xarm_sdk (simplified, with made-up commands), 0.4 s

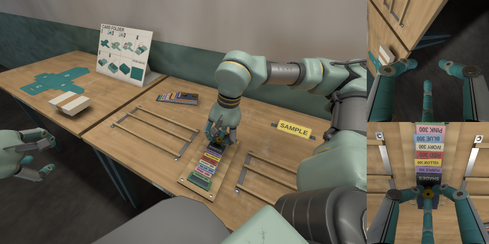R 334 -338 70, 0 0 -100, 100 -3 0, 19, tips 0 -17 146, 15 9 146, -16 9 146. L 481 129 140, 50 -23 -84, -86 -23 -45, 50, tips 0 33 147, 29 -16 147, -28 -17 146. Base. Camera 96 -45 466, 63 -40 -67, -53 -85 0
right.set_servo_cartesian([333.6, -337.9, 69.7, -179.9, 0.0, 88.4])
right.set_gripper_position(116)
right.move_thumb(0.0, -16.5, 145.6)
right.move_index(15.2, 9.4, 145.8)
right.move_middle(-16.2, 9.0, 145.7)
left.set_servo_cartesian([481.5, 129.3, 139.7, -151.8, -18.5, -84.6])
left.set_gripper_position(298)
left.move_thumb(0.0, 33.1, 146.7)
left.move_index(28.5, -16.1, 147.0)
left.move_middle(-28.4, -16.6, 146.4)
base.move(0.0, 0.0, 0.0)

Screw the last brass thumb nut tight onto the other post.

right.set_servo_cartesian([333.0, -337.7, 64.2, -180.0, 0.0, 88.4])
right.set_gripper_position(26)
right.move_thumb(0.0, -11.5, 143.6)
right.move_index(8.2, 4.4, 141.8)
right.move_middle(-8.6, 4.7, 142.1)
left.set_servo_cartesian([481.5, 129.1, 139.7, -151.8, -18.5, -84.6])
left.set_gripper_position(299)
left.move_thumb(0.0, 33.9, 146.5)
left.move_index(28.4, -16.1, 147.1)
left.move_middle(-28.3, -17.2, 146.3)
